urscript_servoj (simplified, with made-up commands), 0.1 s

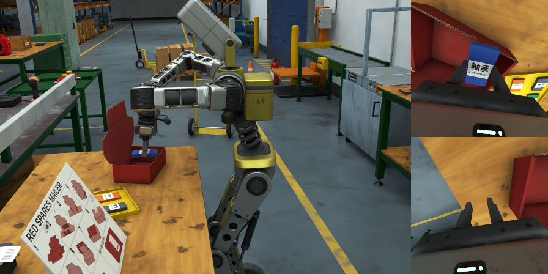R joints 103 51 -116 113 -89 72 -120, 404 -216 915, 0 0 -100, 0 100 0, 34. L joints 95 23 -107 110 81 -75 95, 399 49 911, 14 2 -99, -12 99 0, 52. Torso joints 422. Base. Camera 35 1721 1514, 6 -95 -31, -100 -5 -3
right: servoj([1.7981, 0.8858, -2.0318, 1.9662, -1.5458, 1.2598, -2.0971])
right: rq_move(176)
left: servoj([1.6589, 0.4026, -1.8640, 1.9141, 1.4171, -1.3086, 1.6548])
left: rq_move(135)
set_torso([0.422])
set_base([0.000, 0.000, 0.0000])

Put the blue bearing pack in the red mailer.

right: servoj([1.8005, 0.8806, -2.0475, 1.9639, -1.5482, 1.2447, -2.0959])
left: servoj([1.6254, 0.2559, -1.8357, 1.7827, 1.4265, -1.3132, 1.6119])
left: rq_move(159)
set_torso([0.427])
